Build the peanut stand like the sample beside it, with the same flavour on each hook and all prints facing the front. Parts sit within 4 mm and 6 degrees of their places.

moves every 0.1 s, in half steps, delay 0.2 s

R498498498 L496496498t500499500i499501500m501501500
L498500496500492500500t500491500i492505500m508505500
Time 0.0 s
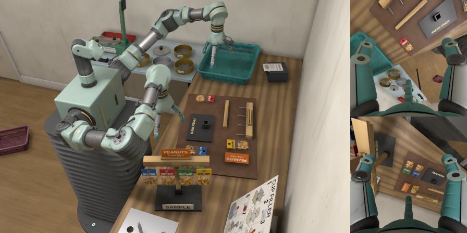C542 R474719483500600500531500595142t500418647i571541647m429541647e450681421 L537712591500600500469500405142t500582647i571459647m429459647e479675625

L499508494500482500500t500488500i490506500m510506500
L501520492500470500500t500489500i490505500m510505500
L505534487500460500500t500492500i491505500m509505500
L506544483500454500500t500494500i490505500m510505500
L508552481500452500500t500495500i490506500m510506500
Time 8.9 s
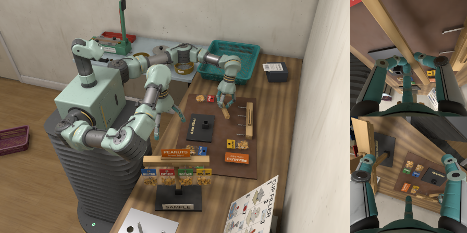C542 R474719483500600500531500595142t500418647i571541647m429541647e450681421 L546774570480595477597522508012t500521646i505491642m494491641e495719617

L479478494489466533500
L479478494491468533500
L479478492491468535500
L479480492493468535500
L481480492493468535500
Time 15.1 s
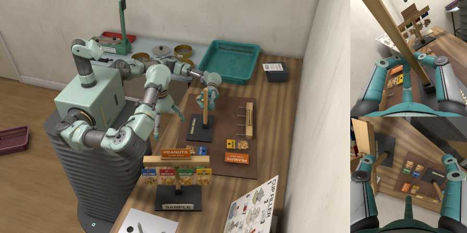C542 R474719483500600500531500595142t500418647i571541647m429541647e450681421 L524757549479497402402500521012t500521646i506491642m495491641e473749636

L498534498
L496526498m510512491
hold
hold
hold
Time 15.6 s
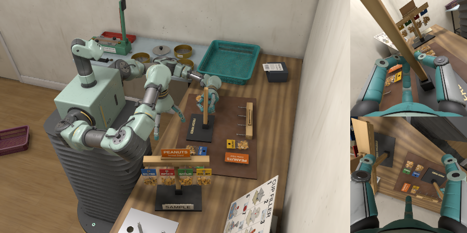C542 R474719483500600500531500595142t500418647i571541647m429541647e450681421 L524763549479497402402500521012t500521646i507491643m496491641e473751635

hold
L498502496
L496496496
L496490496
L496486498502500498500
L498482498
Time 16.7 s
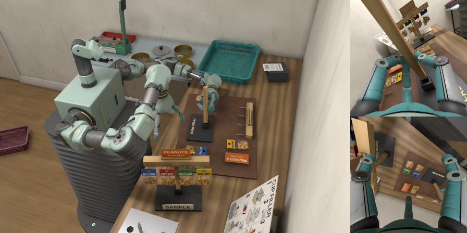C542 R474719483500600500531500595142t500418647i571541647m429541647e450681421 L524761549479498402402501521012t500521646i507491643m496491641e473750636

hold
hold
L498498500504500502500
L498500500506502501500
L500502500508502501500
L500504500508502501500
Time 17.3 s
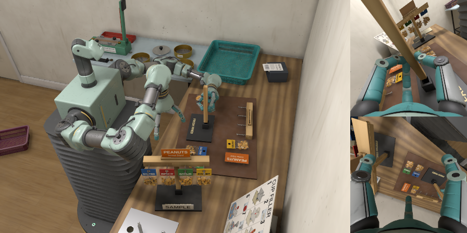C542 R474719483500600500531500595142t500418647i571541647m429541647e450681421 L524760549479498402402501521012t500521646i507491643m496491641e473749636

L500506500
L498504498
hold
L496498498
hold
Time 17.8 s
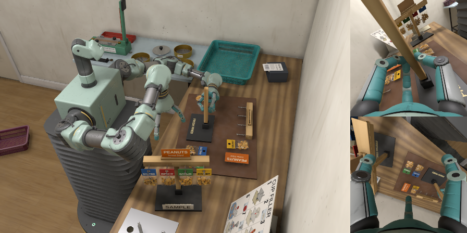C542 R474719483500600500531500595142t500418647i571541647m429541647e450681421 L524762549478503402402499522012t500521646i507491643m496491641e474748635

hold
L496498498
L496500498
L496502498
L496504498
L496504498
L496506498
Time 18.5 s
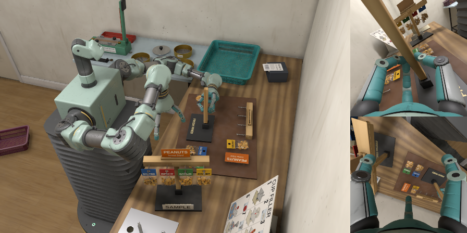C542 R474719483500600500531500595142t500418647i571541647m429541647e450681421 L524763549478503402402499522012t500521646i507491643m496491641e473749635

L498506498
L498508498
hold
hold
hold
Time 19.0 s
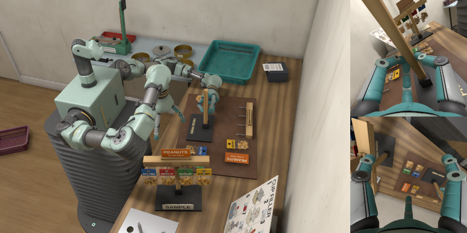C542 R474719483500600500531500595142t500418647i571541647m429541647e450681421 L524765549478503402402499522012t500521646i507491643m496491641e473749635

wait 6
L496506500
L496514500
L496522498
L498524498
L498524498
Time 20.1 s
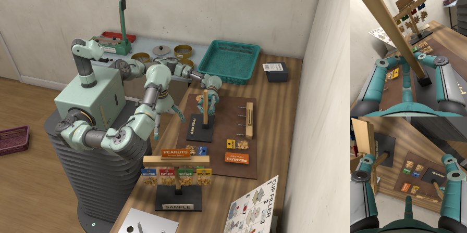C542 R474719483500600500531500595142t500418647i571541647m429541647e450681421 L524767550478503402402498522012t500521646i507491643m496491641e473750635

L498522498
L498516498
L496512498
hold
hold
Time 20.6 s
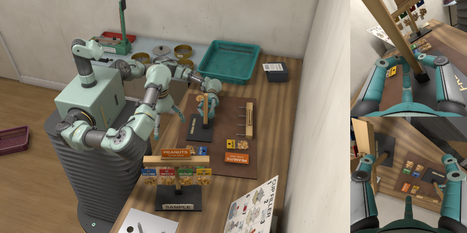C542 R474719483500600500531500595142t500418647i571541647m429541647e450681421 L524771549478503403402499522012t500521646i507491643m496491641e474752633

hold
L498500500t500489495i492507494m505507496
Lt500501500i499500500m501500500
Lt500502500i501499500m499499500
Lt500502500i502499500m498499500
Lt500503500i503499500m497499500
Lt500507500i510496501m489496502
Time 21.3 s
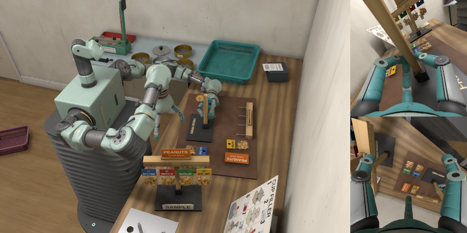C542 R474719483500600500531500595142t500418647i571541647m429541647e450681421 L524772549478503402402498522017t500524647i509490644m495490642e474753633

L496496498t500513500i518493502m478492504
Lt500508500i517494502m480494504
Li512496502m486496503
Li506498501m493499502
L498496502i503499501
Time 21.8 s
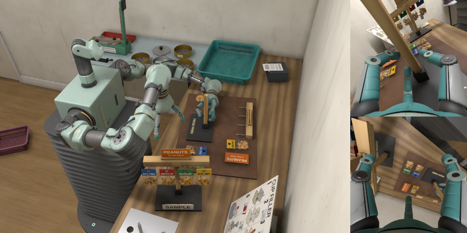C542 R474719483500600500531500595142t500418647i571541647m429541647e450681421 L524772549478503402402498522047t500535647i525484646m475483645e473753633

L499496508
L502496516m499500500
L505496526i501500500
L506496538
L509494549
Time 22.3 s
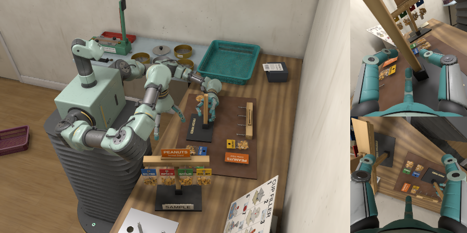C542 R474719483500600500531500595142t500418647i571541647m429541647e450681421 L524772551478503402402498522053t500535647i529482647m471483647e473752633

L499478550
L484450538
L468424523
L457408514
L455404513
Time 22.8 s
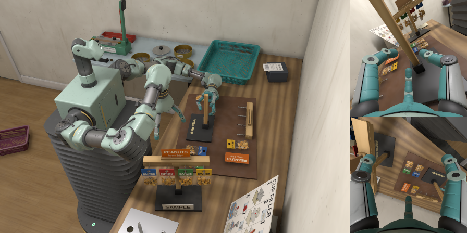C542 R474719483500600500531500595142t500418647i571541647m429541647e450681421 L525768560478503402402499522053t500535647i530482647m470483647e472749636

L455402513
L455404513
L455404511500500500500
L461418510
L474448505
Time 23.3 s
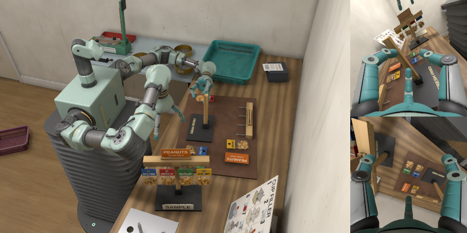C542 R474719483500600500531500595142t500418647i571541647m429541647e450681421 L517751563478503402402499522053t500535647i530482647m470483647e465738647

L486474501
hold
hold
hold
hold
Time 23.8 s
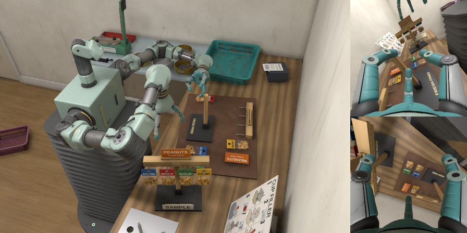C542 R474719483500600500531500595142t500418647i571541647m429541647e450681421 L512741564478503402402498522053t500535647i530482647m470483647e461731651

R496492498e502494502 L496492498e502502496
R496480498e502484502 L496482498e502492496
R498466498e502470502 L498466498e504476496
R498452498e500456502 L498452498e504460498
R498440498e498444504 L498438498e504452498
R496436500e498442504 L496436500e502448498
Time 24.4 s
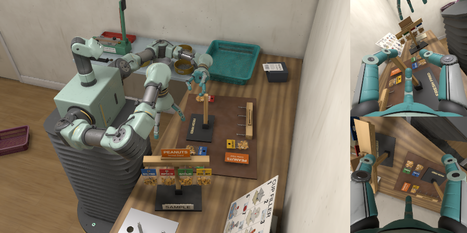C542 R474717483500600500531500595142t500418647i571541647m429541647e450679421 L512739564478503402402498522053t500535647i530482647m470483647e461730651

R496440500e500444502 L496438500e502450498
R496440500e500444502 L496440498e504448498
R498444498e502448500 L498444498e504452498
R498446498e502448500 L498444498e504450496
R498446498e502448500 L498444498e504450496
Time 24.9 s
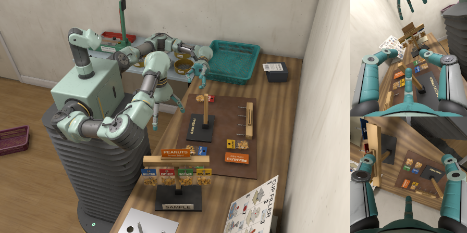C542 R474705483500600500531500595142t500418647i571541647m429541647e449667421 L512727564478503402402498522053t500535647i530482647m470483647e461719651

R498444498e502446500 L498442498e504448498
R496442498e502446502 L496442498e504448498
R496442498e502446502 L496442498e504448498
R496442498e502446502 L496440498e504448498
R498444498e502446502 L498442498e504450498
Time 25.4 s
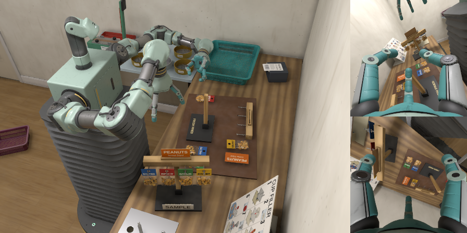C542 R474695483500600500531500595142t500418647i571541647m429541647e449656421 L512717564478503402402498522053t500535647i530482647m470483647e461707651

R498444498e502446502 L498442498e504450498
R498446498e502448502 L498444498e504450496
R496446498e502448500 L496446498e504450496
R496452498e504452500 L496452498e504452496
R496462498e504462500 L496462498e504462496
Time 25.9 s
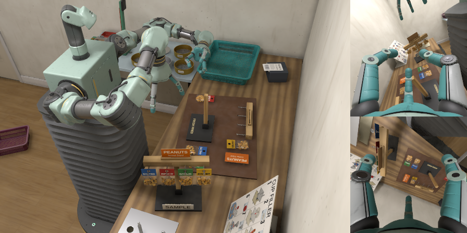C542 R474682483500600500531500595142t500418647i571541647m429541647e449645421 L512704564478503402402498522053t500535647i530482647m470483647e461696651

hold
hold
hold
hold
hold
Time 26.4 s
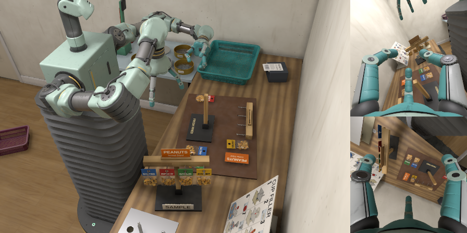C542 R474676483500600500531500595142t500418647i571541647m429541647e450638421 L512698564478503402402499522053t500535647i530482647m470483647e461688651

hold
B500500498
B499500492
B498501483
B497501474
B497501465
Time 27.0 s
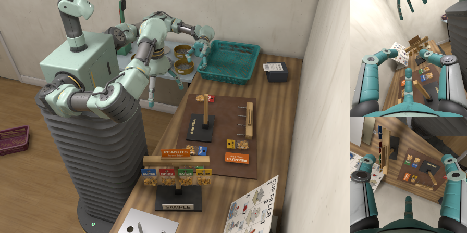C542 R473676482500600500532500595142t500418647i571541647m429541647e449638420 L513698562477503403403498523053t500535647i530482647m470483647e462689650

B496502456
B495502448
B494502441
B494502435
B494503429
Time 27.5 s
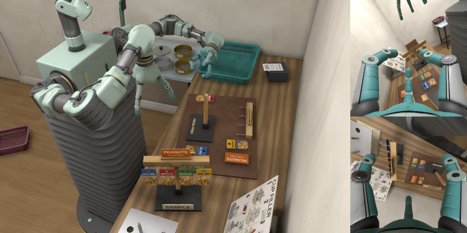C542 R464676471500600500547500588142t500418647i571541647m429541647e431638414 L515698544462503408408498538053t500535647i530482647m470483647e477689640

B493503425
B492503422
B492504420
B492504418
B493503418
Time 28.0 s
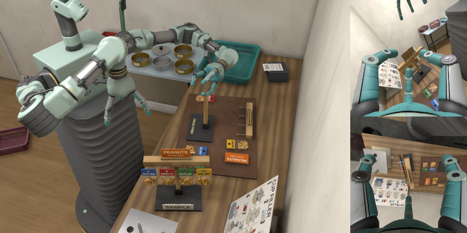C542 R443676455500600500569500572142t500418647i571541647m429541647e397638409 L513698511438503422422498562053t500535647i530482647m470483647e502689615

B493503420
B493503422
B493503425
B493503430
B493503436
